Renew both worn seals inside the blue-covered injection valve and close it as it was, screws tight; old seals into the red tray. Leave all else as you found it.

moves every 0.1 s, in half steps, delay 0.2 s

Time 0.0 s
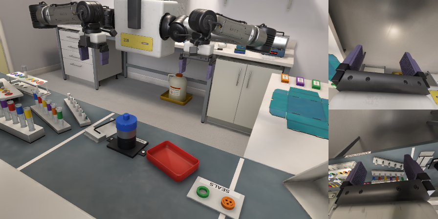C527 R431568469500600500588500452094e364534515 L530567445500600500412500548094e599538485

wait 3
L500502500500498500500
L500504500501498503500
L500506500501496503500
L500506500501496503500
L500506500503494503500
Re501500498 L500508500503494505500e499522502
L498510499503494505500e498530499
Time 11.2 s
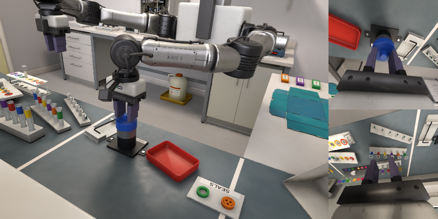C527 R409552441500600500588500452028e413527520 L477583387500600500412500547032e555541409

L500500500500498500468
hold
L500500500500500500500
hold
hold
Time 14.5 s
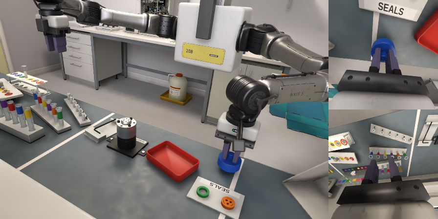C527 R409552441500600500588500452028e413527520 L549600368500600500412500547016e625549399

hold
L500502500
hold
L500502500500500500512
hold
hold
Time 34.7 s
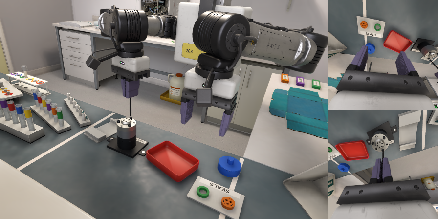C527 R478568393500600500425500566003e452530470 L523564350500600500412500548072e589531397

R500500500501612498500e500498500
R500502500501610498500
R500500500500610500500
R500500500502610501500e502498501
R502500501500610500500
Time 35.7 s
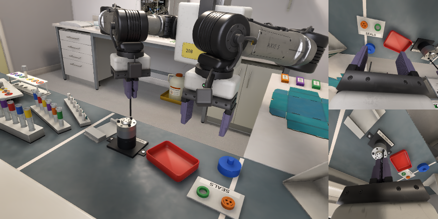C527 R478568393500600500595500532003e452529470 L523564350500600500412500548072e589531397

R500500500500610500500
R500498500500610500500e499494502
R500500500500610500500
R500500500500610500500
R500502500500610500500e503492499
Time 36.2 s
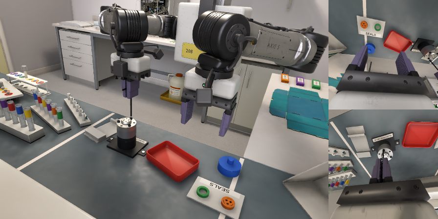C527 R478568393500600500578500437003e452528470 L524564350500600500412500548072e589531397

R500500500500610500500
R500498500500608500500
R500498500500590500500
R500500500500568500500
R501502498500538500500
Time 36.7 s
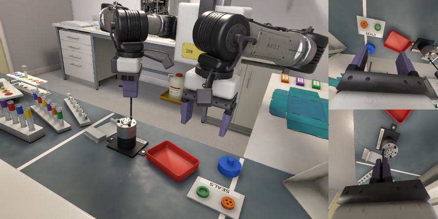C527 R479568393500600500490500400003e453527470 L524564350500600500412500548072e589531397

R501504498500514500500
R501508498
R500510500
hold
R500502500
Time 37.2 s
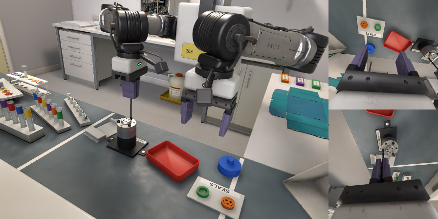C527 R479569392500600500459500409003e453527470 L524564350500600500412500548072e589531397

hold
hold
R500500500500476500500e499496502
R500500500500446500500
R500498500500418500500
R500498500500400500500e500502500
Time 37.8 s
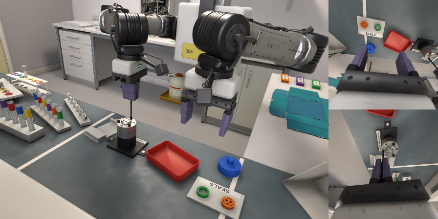C527 R479570392500600500465500406003e453527470 L524564350500600500412500548072e589531397

R500498500500390500500
R500498500500388500500
R500498500500386500500e501500498
R500498500502386501500
R500498500502388501500
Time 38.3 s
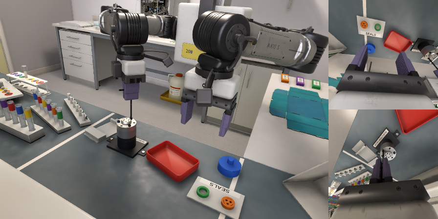C527 R479570392500600499550500413003e453529470 L524564350500600500412500548072e589531397

R499500502500388500500
R499500502500386500500e497500501
R499500502502386501500
R500500500502388501500
R499500502502388501500 L500502500
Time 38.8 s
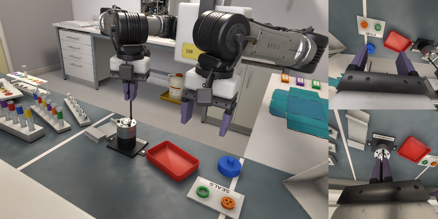C527 R479570392500600499600500498003e452529470 L524564350500600500412500548072e589531397

R499500502500388500500e500498500
R499500502500386500500
R497500501499386502500
R497500501499388502500
R498500499499388502500e503496497
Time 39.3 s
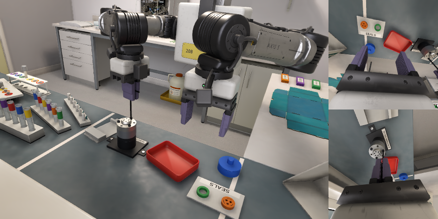C527 R479570392501600500554500584003e453530470 L523565350500600500412500548072e589531397

R498500499501386503500
R498500499499386502500
R498500499499388502500
R498500499499388502500e500498500
R498500499499388502500
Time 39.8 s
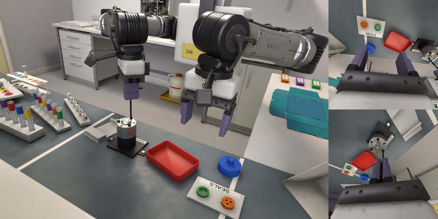C527 R479570392500600500456500590003e453531469 L524564350500600500412500548072e589531397

R498500499498386499500
R498500499498390499500
R498500499499408502500e499496502
R500500500499432502500
R500498500500474500500
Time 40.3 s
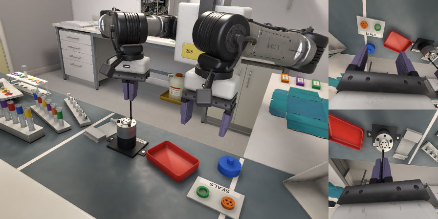C527 R479570392501600500401501511003e453532469 L523565350500600500412500548072e589531397

R500494500500510500500
R500492500500518500500
R500492500500512500500
R500496500500526500500
R500498500500550500500
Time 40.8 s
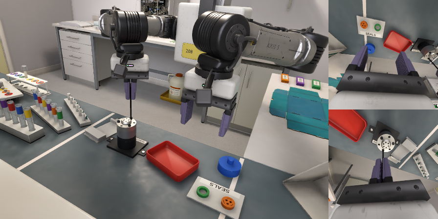C527 R479569392500600500401500488003e453531470 L523564350500600500412500548072e589531397

R500500500500578500500
R500500500500598500500e500494500
R500500500500608500500
R500498500500610500500
R500500500500610500500e499496502
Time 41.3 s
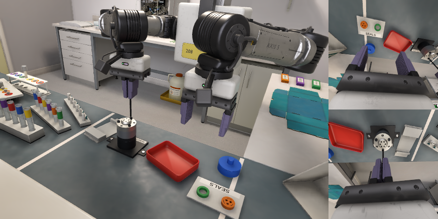C527 R479568392500600500409500541003e453530470 L523564350500600500412500548072e589531397

R500500500500610500500
R500500500500610500500
R500502500501610498500e500498500
R500500500501610498500
R500498500500610500500
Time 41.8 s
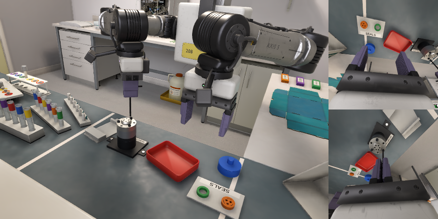C527 R478568392500600500485500599003e453530470 L523564350500600500412500548072e589531397

R500500500502610501500
R502502501500610500500e500494500
R500500500500610500500
R500498500500610500500
R500500500501612498500e499496502
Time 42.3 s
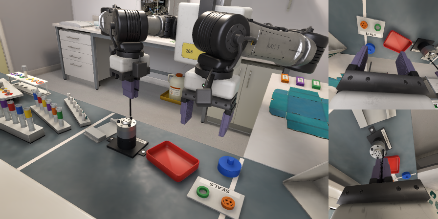C527 R479568392500600500575500566003e453529470 L523564350500600500412500548072e589531397

R500500500500610500500
R500500500500610500500
R500500500500610500500
R500500500500610500500e503490499
R500500500500610500500
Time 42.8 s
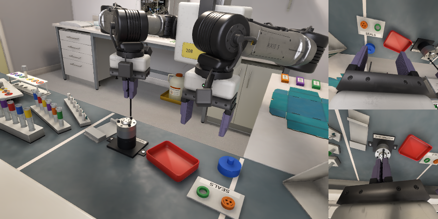C527 R479568392500600500596500473003e453528470 L523564350500600500412500548072e589531397

R500498500500610500500
R500500500500610500500
R500500500500610500500e499496502
R500500500500608500500
R500500500500590500500
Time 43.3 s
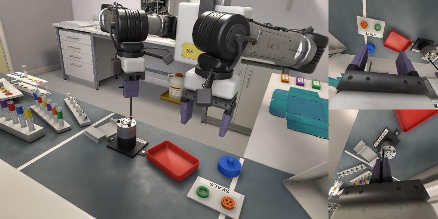C527 R479568392500600500529500404003e453527470 L523564350500600500412500548072e589531397

R500502500500568500500e499496504
R500502500500538500500
R500502500500514500500
R500506500
R500508500
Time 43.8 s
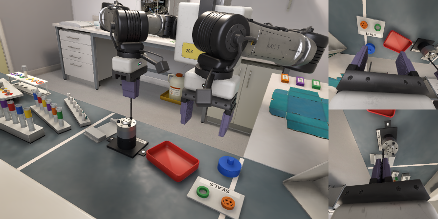C527 R479568392500600500460500408003e453526470 L523564350500600500412500548072e589531397

R500506500
R500504500
hold
hold
R500500500500476500500
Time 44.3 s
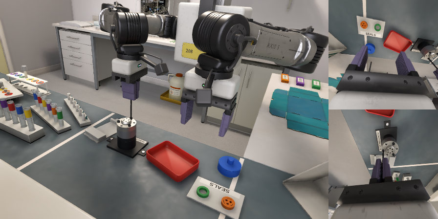C527 R479570392500600500459500409003e453527470 L523564350500600500412500548072e589531397

R500500500500448500500
R500500500500418500500
R500500500500398500500e499500502
R500500500500390500500
R500500500500388500500
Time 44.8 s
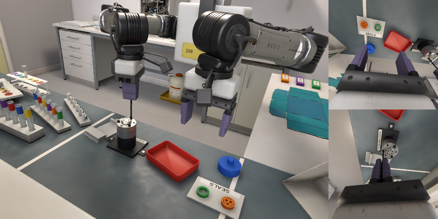C527 R479570392500600500492500400003e453528470 L523564350500600500412500548072e589531397

R500500500500388500500
R500500500500388500500e501500498
R499500502500388500500
R499500502500386500500
R500500500502386501500
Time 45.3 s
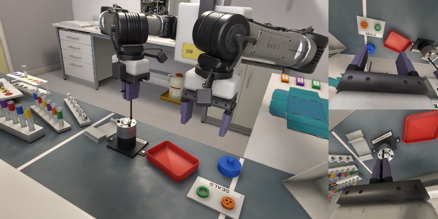C527 R479570392500600500580500440003e453528470 L523564350500600500412500548072e589531397

R500500500502386501500e505498497
R499500502500388500500
R499500502500388500500
R499500502499388502500
R499500502501388503500e503498499
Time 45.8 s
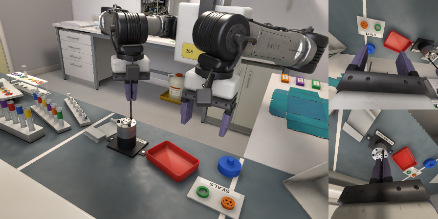C527 R479570392500600500593500537003e453529470 L523564350500600500412500548072e589531397

R497500501502386501500
R497500501502386501500
R497500501499388502500
R497500501499388502500e500496500
R498500499499388502500
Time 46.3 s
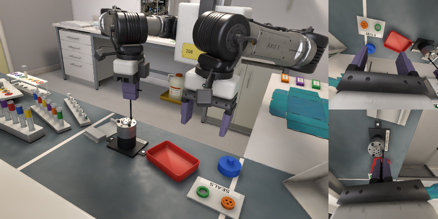C527 R479570392501600500526500596003e453530470 L524564350500600500412500548072e589531397

R498500499499386502500
R498500499499386502500
R498500499500388500500e499498502
R498500499500388500500
R498500499499390502500
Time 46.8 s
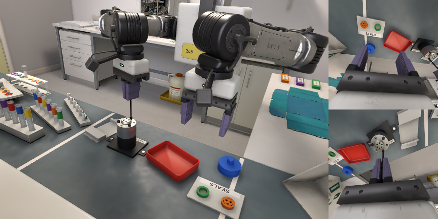C527 R479570392500600500424500565003e453531470 L524564350500600500412500548072e589531397

R500500500499408502500
R500500500500434500500
R500496500500474500500
R500494500500508500500
R500492500500516500500
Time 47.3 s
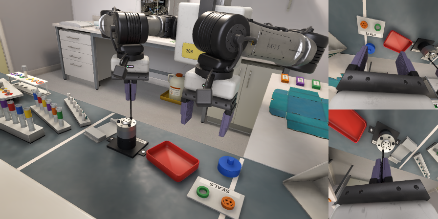C527 R479570392500600500401500485003e453531469 L524564350500600500412500548072e589531397

R500494500500512500500e499490504
R500494500500526500500
R500498500500550500500
R500500500500578500500
R500500500500598500500e500496500
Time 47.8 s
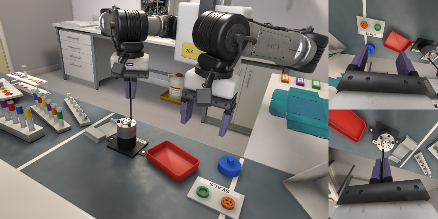C527 R479568392500600500400500497003e453530469 L523564350500600500412500548072e589531397

R500500500500608500500
R500500500500612500500
R500500500500612500500e499496502
R500500500500610500500
R500498500500610500500
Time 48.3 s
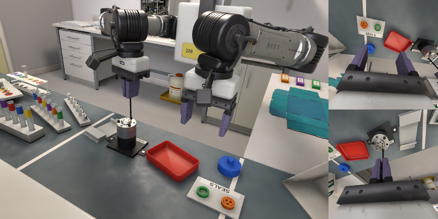C527 R479568392500600500432500574003e453530470 L523564350500600500412500548072e589531397

R500500500500610500500e499496502
R500500500500610500500
R500500500500610500500
R500500500501610498500e499496502
R500500500501610498500
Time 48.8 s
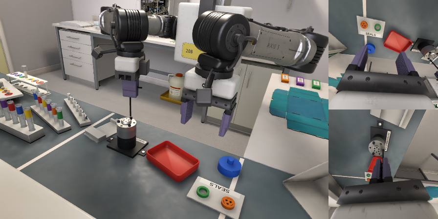C527 R479568392500600500516500599003e453529470 L523564350500600500412500548072e589531397

R500500500500610500500
R500500500500610500500
R500500500500610500500e499494502
R500500500500610500500
R500498500500610500500
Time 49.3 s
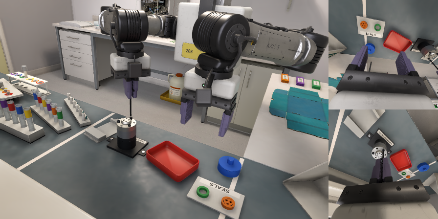C527 R479568392500600500595500531003e453529470 L523564350500600500412500548072e589531397

R500500500501610498500e503492499
R500500500501610498500
R500500500500610500500
R500500500500610500500
R500500500500610500500
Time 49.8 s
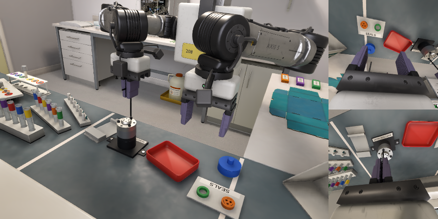C527 R478568392500600500578500437003e453527470 L524565350500600500412500548072e589531397

R500500500500612500500e499494502
R500500500500608500500
R500500500500590500500
R500500500500568500500e503492499
R500502500500538500500
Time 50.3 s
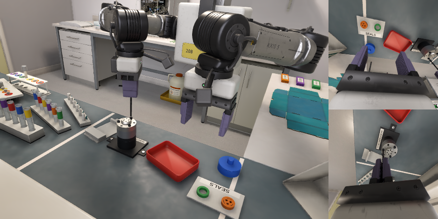C527 R478568392500600500489500401003e453526470 L523564350500600500412500548072e589531397

R500502500500514500500
R500506500
R500508500
R500508500
hold
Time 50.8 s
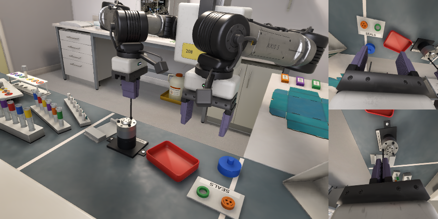C527 R479569392500600500458500409003e453526470 L523564350500600500412500548072e589531397

hold
R500500500500476500500
R500500500500450500500
R500500500500422500500
R500500500500404500500
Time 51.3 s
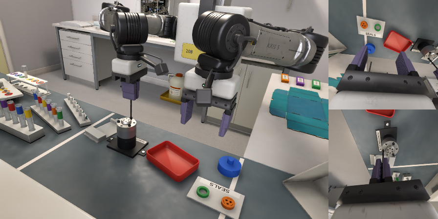C527 R479570392500600500464500407003e453526470 L523564350500600500412500548072e589531397

R500500500500396500500e500500500
R500500500500394500500
R500500500500394500500
R500500500500392500500
R499500502500392500500e497500501
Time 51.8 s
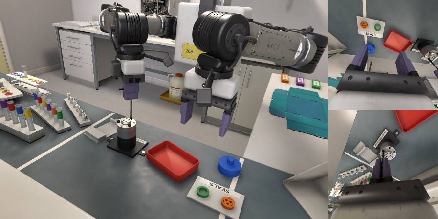C527 R479570392500600500545500411003e453527470 L523564350500600500412500548072e589531397

R499500502500392500500
R500500500502394501500
R500500500502394501500
R499500502499394502500e501498498
R499500502500394500500
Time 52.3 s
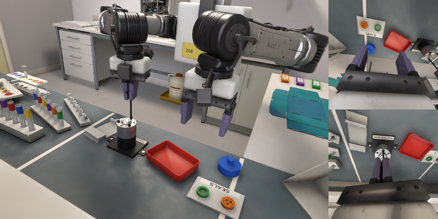C527 R479570392500600500599500487003e453529470 L523564350500600500412500548072e589531397

R499500502500392500500
R499500502501392503500
R499500502499394502500e501498496
R497500501502394501500
R497500501500394500500
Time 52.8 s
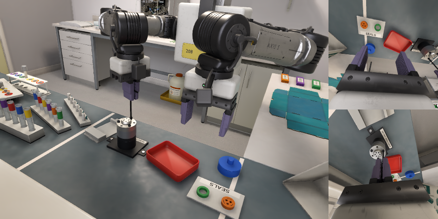C527 R479570392500600500567500574003e453530470 L524564350500600500412500548072e589531397

R498500499499392502500
R498500499499392502500e503496497
R498500499499394502500
R498500499499394502500
R500500500499396502500
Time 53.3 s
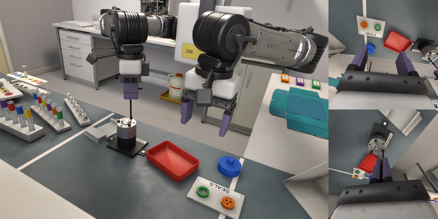C527 R479570392501600500477500597003e453530470 L524565350500600500412500548072e589531397

R500500500500412500500
R500500500500434500500e500496500
R500500500500464500500
hold
R500500500500498500500
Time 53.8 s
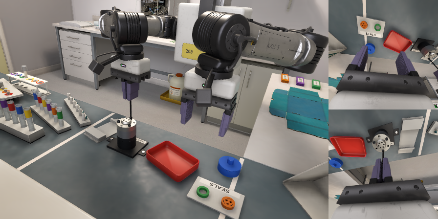C527 R479570392500600500413500549003e453531470 L523564350500600500412500548072e589531397

hold
hold
R500498500500512500500
R500496500500522500500
R500492500500516500500
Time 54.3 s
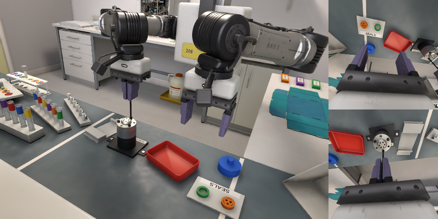C527 R479570392500600500410500545003e453530470 L523564350500600500412500548072e589531397

R500490500500506500500
R500484500
R500482500500504500500
R500488500500524500500
R500496500500548500500
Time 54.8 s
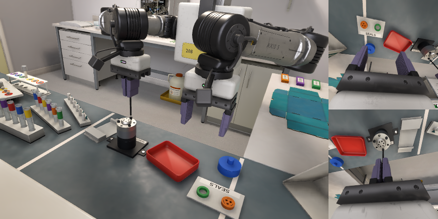C527 R479567392500600500415500553003e453529470 L523564350500600500412500548072e589531397

R500500500500574500500
R500500500500592500500e499496502
R500500500500602500500
R500500500500606500500e499494502
R500500500500606500500
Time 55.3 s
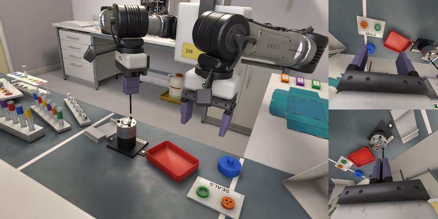C527 R479566392500600500459500591003e453528470 L523564350500600500412500548072e589531397

R500500500500604500500
R500500500500604500500e503492499
R500500500500606500500
R498498499500606500500
R500500500501604498500
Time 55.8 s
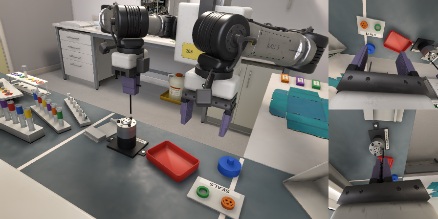C527 R479566392499600500551500586003e453527470 L523565350500600500412500548072e589531397

R500500500501604498500e500496500
R500500500500606500500
R500500500500606500500
R500502500500606500500e499496502
R500500500500604500500
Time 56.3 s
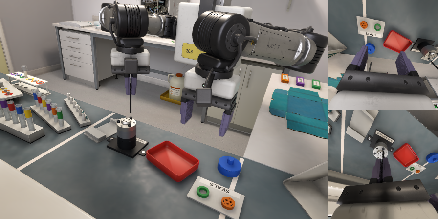C527 R479566392500600500600500508003e453526470 L523564350500600500412500548072e589531397

R500498500500604500500
R500500500500604500500e499496502
R500500500500602500500
R500500500500586500500
R500500500500566500500e502492501
